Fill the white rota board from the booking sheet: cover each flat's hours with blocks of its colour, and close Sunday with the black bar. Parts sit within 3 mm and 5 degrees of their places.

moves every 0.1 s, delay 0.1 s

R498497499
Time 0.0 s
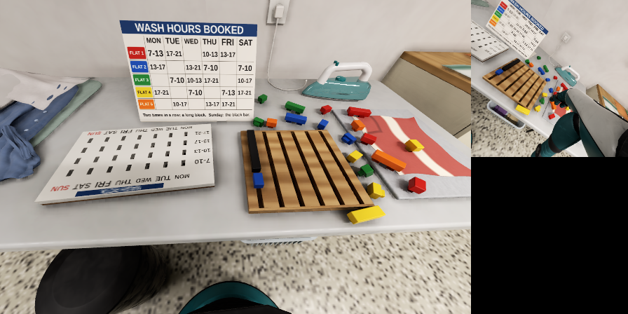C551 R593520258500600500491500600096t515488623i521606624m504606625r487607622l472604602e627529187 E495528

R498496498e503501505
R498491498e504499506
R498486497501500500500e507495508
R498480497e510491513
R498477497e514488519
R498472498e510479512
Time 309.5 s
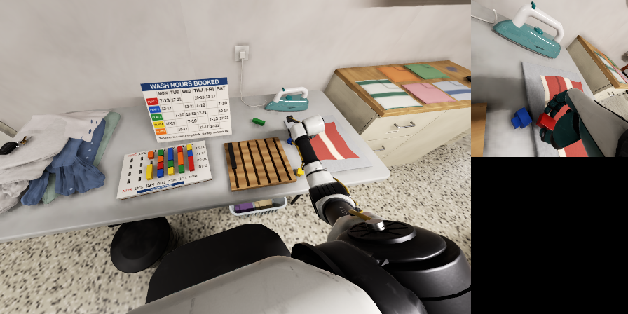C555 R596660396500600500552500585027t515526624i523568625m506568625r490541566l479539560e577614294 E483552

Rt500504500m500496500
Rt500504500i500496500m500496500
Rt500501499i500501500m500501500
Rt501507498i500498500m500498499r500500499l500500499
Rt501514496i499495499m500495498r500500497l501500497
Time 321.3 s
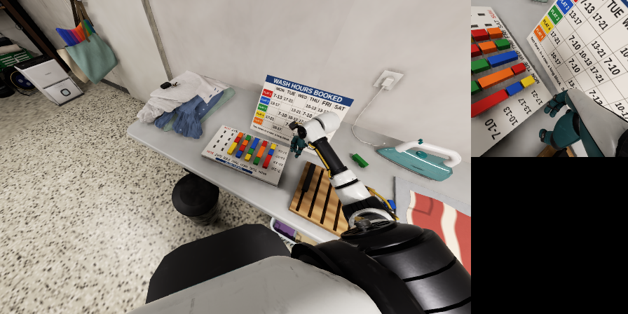C555 R581650366492594468506532594031t515524625i524569625m506569625r490540566l479539559e599609280 E483552

R551499491500520495500
R552499492500520495500
R553499493501520495500
R554499494502521494500
R555499496503521494500
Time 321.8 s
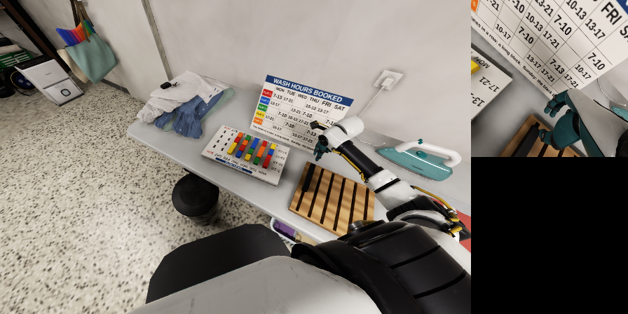C555 R604651363489595471537531587031t515524625i524570625m506569625r490540566l479539559e615592274 E483552

R555499497504520494500
R555499498505519494500
R556499500505519493500
R557499501506519493500
R556500502507519493500
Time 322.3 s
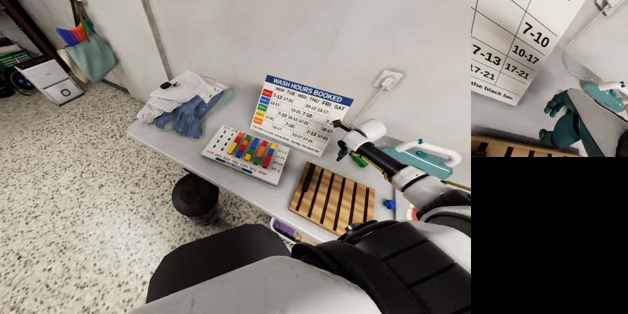C555 R635651362490598482570519569031t515524625i524570625m506569625r490540566l479539559e621583273 E483552

R556499504508519492500
R553499505508518493500
R543500504507514494500
R531500503505510495500
R516499501503505496500
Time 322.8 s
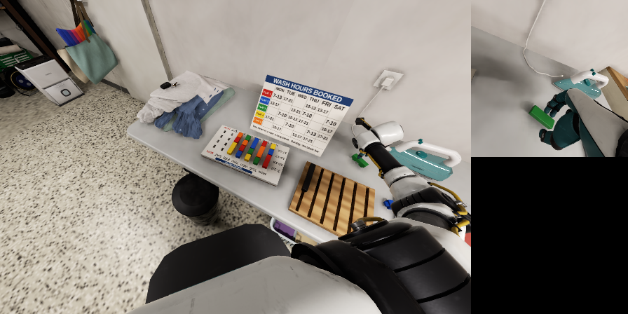C555 R660651365496600496588505547031t515524625i524570625m506569625r490540566l479539559e614590278 E483552

R504499500
hold
hold
hold
hold
hold
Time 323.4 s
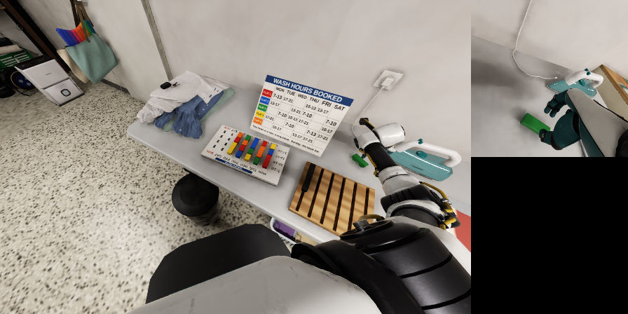C555 R667652366500600500591500541031t515524625i524570625m506569625r490540566l479539559e612592281 E483552

R497497499
R496497499
hold
hold
R499498499
hold
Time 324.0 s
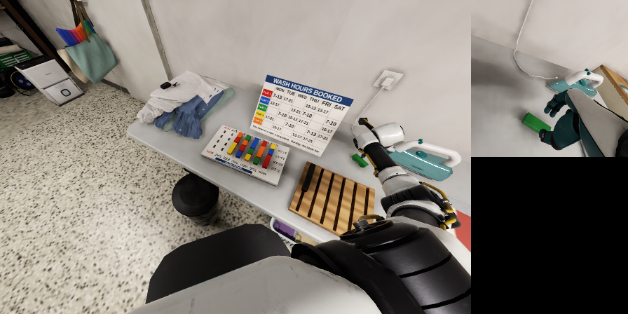C555 R666652366500600500591500541031t515524625i524570625m506569625r490540566l479539559e612592280 E483552

R499501499t500499500i500502500m500502500
R499509499
R499518499500501500500
R498521499
R498519499
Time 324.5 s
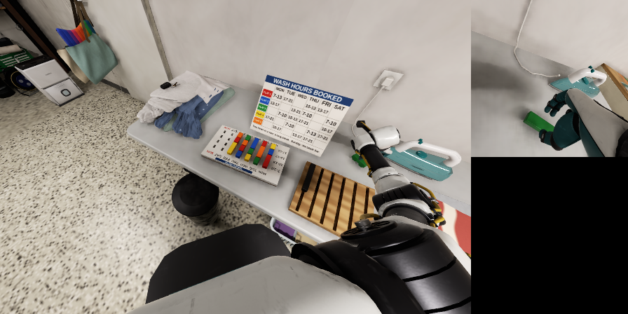C555 R666656367500600499591500541033t515523625i524571625m506571625r490540566l479539559e609595283 E483552

R498514499
R499509498
R499503498
hold
hold
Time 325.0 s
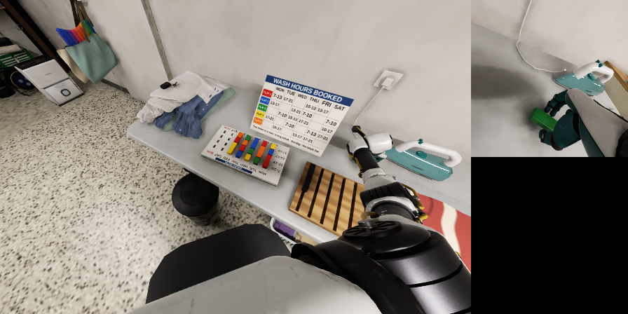C555 R666663367500600499591500541033t515523625i524571625m506571625r490540566l479539559e604599286 E483552

Rt500505500i500496500m500497500
Rt500506500i500495500m500495500
Rt500506500i500495500
Rt500505500i500495500m500495500
Rt500505500i500495500m500495500
Rt500500499i500497500m500495500
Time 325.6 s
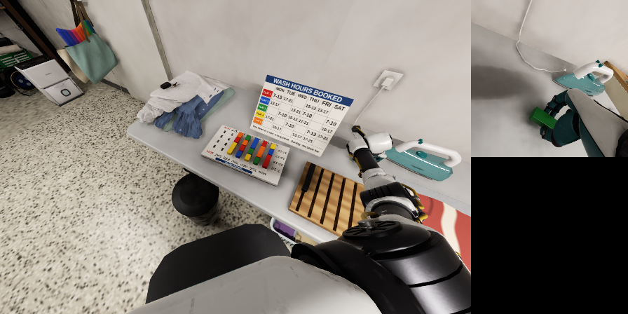C555 R666663367500600499591500541022t515529625i524566626m506566625r490540566l479539559e604599286 E483552

Rt501507498i500498499m500499499
Rt502514496i499495498m500497498r500500497l500501498
Rt502520494i499493498m500494497l501500497
Ri499492498r500500497l501500497
Ri499491497m499492497r500500497l501501497
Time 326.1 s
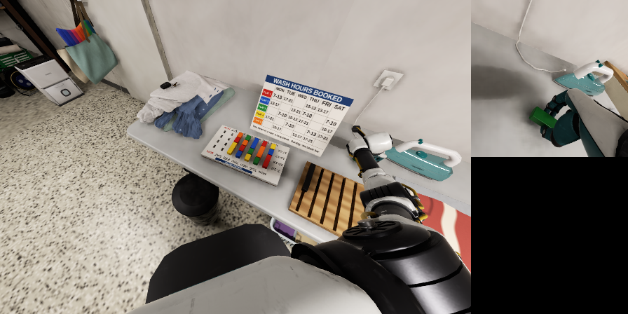C555 R666663367500600499591500541019t515531624i524565626m506565625r490540563l479539557e604599286 E483552

Rt501516495r500500497l501500498
Rr500500497l500500498
Rm500492497r500500497l500500498
hold
Rr500501497l500501498
hold
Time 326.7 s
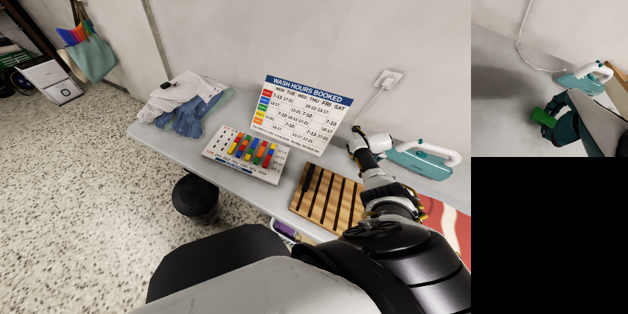C555 R666663367500600499591500541019t515531624i524565625m506565625r490540559l479540554e604599286 E483552

hold
R499485498r500501499l500501499
R498473498500499500500
R490464496499497501500
R478466494497494503500r499502499
R463472493495489505500
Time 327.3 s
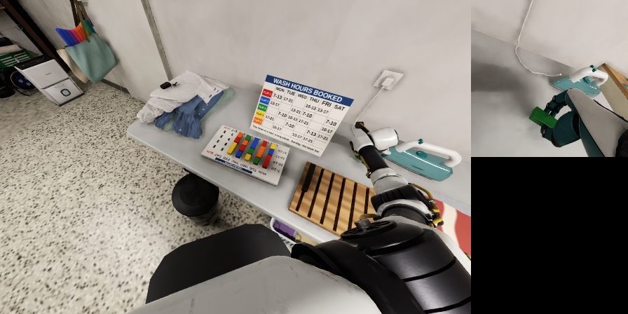C555 R666657366500600499591500541019t515531624i524565625m506565625r490541557l478541551e610595281 E483552

R452481493493485507500
R444490493492483508500
R441495493493482509500
R439497494494481509500
R440497496494480508500
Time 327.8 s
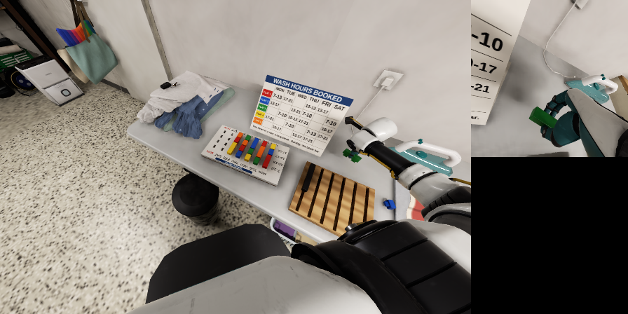C555 R642648363491599488577514562019t515531624i524565625m506565625r490543556l478541551e622578273 E483552

R440497498495480508500
R440497500496480508500
R440497502497480507500
R440498504498480507500
R441498506499479506500
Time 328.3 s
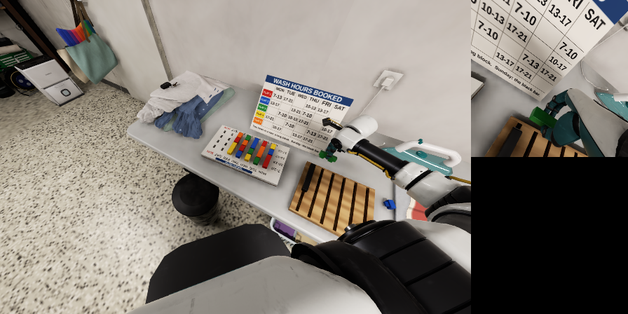C555 R613647362486596476550528582019t515531624i524565625m506565625r490543556l478541551e621581273 E483552

R442498507500479506500
R442498508501480506500
R443498509501480505500
R444498510502480505500
R445498512503480505500
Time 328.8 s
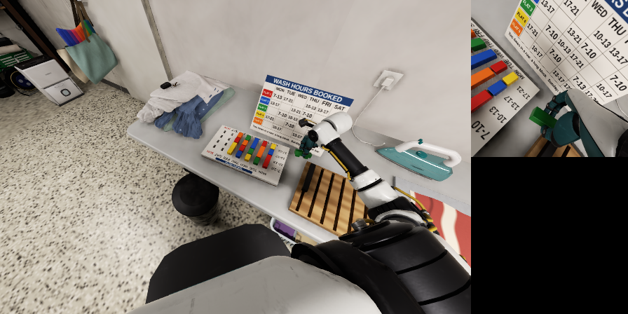C555 R584647365486595470516532594019t515531624i524565625m506565625r490543556l478541551e605604277 E483552

R446498513503480505500
R447498513504480504500
R448498514505479504500
R450498514505480504500t503516495
R450498515506480504500
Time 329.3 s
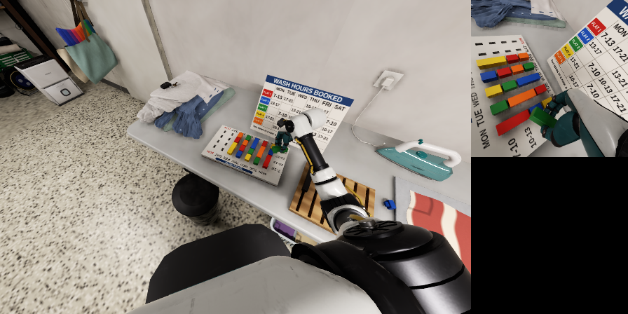C555 R558647371489595471480526595019t515531624i524565625m506565625r490543556l478541551e582617286 E483552

R451497516507481504500
R452497516507481504500
R453497516508481504500
R454498516508481503500
R455498516509481503500
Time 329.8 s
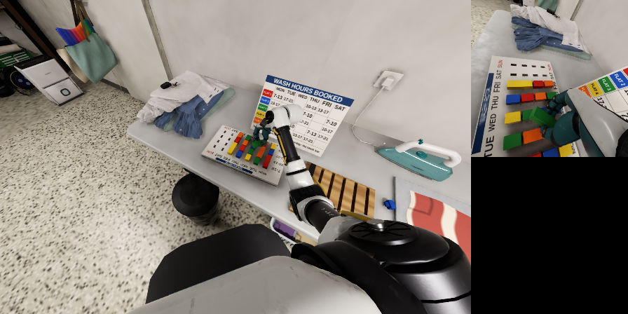C555 R535647380491597478448514584019t515531624i524565625m506565625r490543556l478541551e561619295 E483552

R456497516509481503500
R457497515510481503500
R457497515510482503500
R459498514510483504500
R463499513510484503500
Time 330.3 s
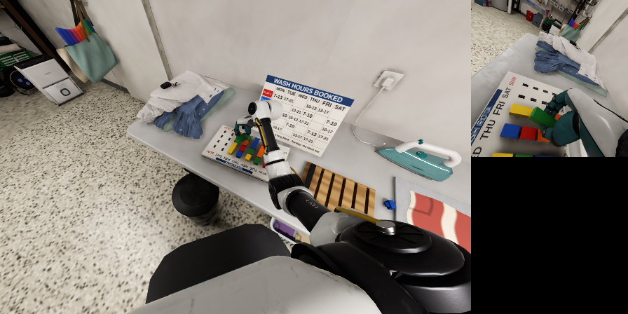C555 R515647387491599489425501566019t516531624i524565625m506565625r490543556l478541551e545615302 E483552

R468501510509486503500
R473505508508489502500
R479510505506492502500
R487513502504495501500t500516495
R495513500
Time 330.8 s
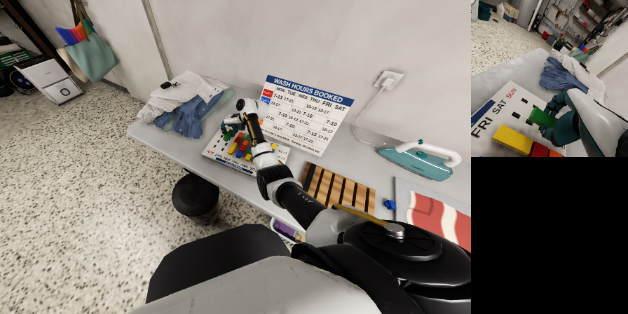C555 R498649394488599501411488545019t516531624i524565625m506565625r490543556l478541551e537609306 E483552

R500508499
hold
hold
hold
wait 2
R500499499
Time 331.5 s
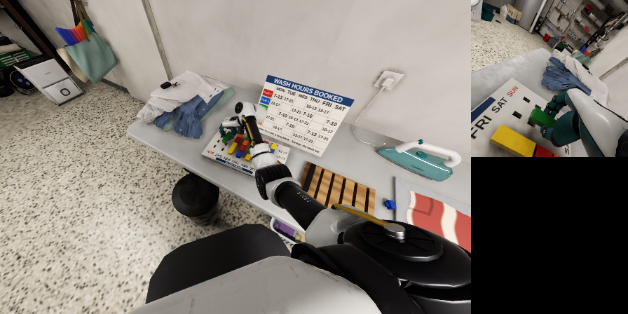C555 R497653394487599503411487543019t515531624i524564625m506565625r490543556l478541551e536609306 E483552

hold
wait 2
R500499499
R500502499
R500504499
R499504499500499499500
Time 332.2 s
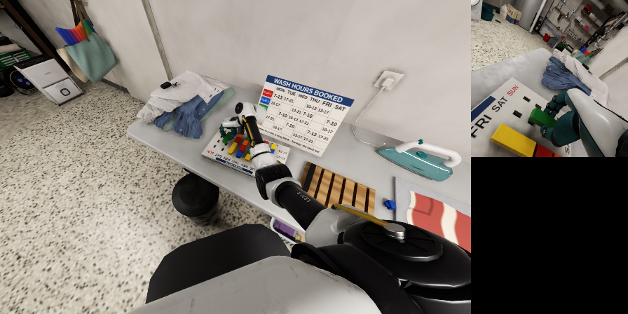C555 R497654394487599503411487543019t515531624i524564625m506565625r490543556l478541551e536609306 E483552

R499504499m500491496
R499503499
R500503499
R501501499501501498500
R503501499501502496500
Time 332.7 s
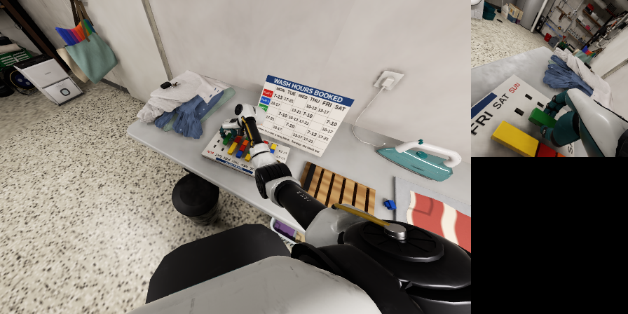C555 R497657394488599503410488542019t515531624i524564625m507565625r490543556l478541551e536609307 E483552

R501502499500501493500
R498502500498500490500
R496502500498500491500
R496501500498499493500
R497503499498499496500
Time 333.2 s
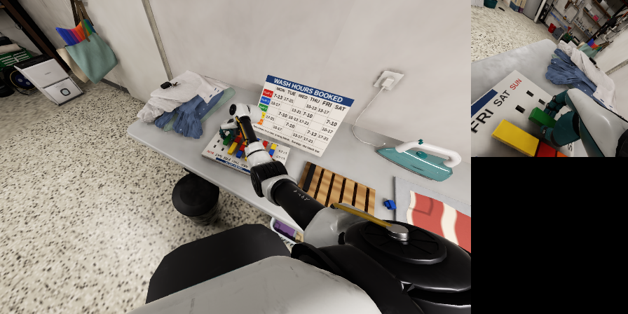C555 R497658395499600502410498543019t516530624i524564625m507565624r490543556l478541551e532607308 E483552

R499503500
R500503499
hold
hold
Rt500510497i499495499m499495498
R500499500t500502500i500499500m500499500
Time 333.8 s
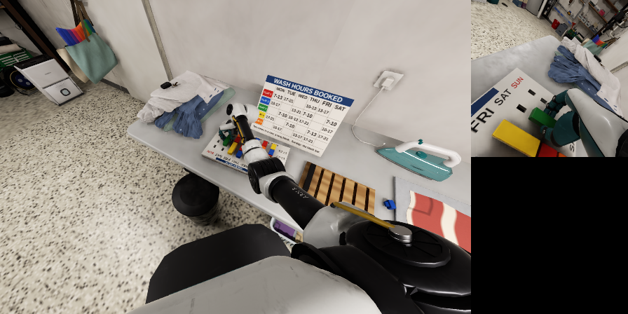C555 R497660395502600500409502542019t516530624i524564625m507564624r490543556l478541551e530605309 E483552

Rt500498500i500502500m500502500
R500497499t500497500i500504500m500504500
R500488498t500497500i500504500m500504500
R502478497500501500500t500498500
R509474493502505500500t500497500r500499502l500499503
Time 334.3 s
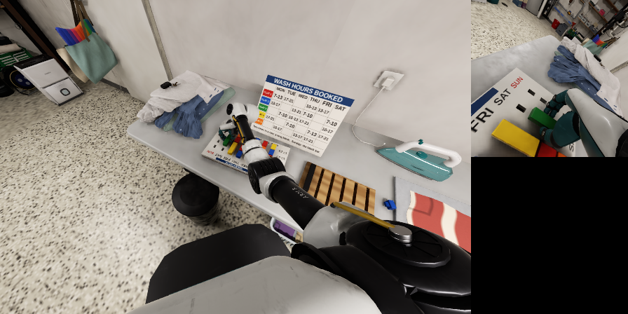C555 R497659395502600500410502543025t516527625i524567625m507567624r490543556l478541551e530605309 E483552

R517478488503509499500t499498500m500500501r500498506
R526484483504512497500m500500501r500499504l501497504
R532489481505515497500l501499505
R536495478505517496500i500501500m500501500r501498504
R538499477505519496500
